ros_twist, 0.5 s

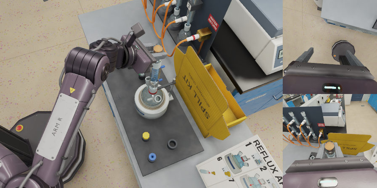R 653 -284 398, 86 6 -50, 7 -100 0, 28. L 436 341 273, 0 0 -100, 0 -100 0, 110. Camera 390 -617 938, 24 39 -89, 87 -50 1

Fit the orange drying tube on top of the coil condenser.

right_twist: {linear: {x: 0.001, y: -0.001, z: -0.018}, angular: {x: 0.00, y: 0.00, z: 0.00}}
right_gripper: {position: 0.000}
left_twist: {linear: {x: 0.000, y: 0.000, z: 0.000}, angular: {x: 0.00, y: 0.00, z: 0.00}}
left_gripper: {position: 0.110}
